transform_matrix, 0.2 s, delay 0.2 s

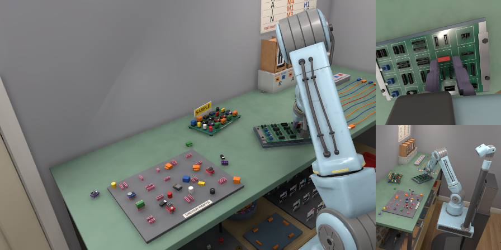R 467 -362 41, 42 -27 -87, -53 -85 1, 23. Base. Camera -110 469 577, 75 -47 -47, -57 -82 -8
matrix: 0.738 -0.532 0.415 0.467 -0.460 -0.847 -0.266 -0.362 0.493 0.006 -0.870 0.041; gripper: 0.023
base: 0.000 0.000 0.000

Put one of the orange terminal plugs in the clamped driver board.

matrix: 0.738 -0.561 0.375 0.477 -0.498 -0.828 -0.257 -0.330 0.455 0.003 -0.891 0.076; gripper: 0.027
